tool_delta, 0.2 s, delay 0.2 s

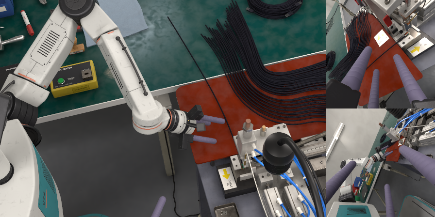R -98 1246 504, 33 22 92, 92 17 -36, 116. L 21 1437 870, 77 62 17, -11 39 -92, 62. Camera 1531, -8 83 55, 100 9 0

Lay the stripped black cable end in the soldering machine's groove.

R500500500500500500500 L493498475501500499554
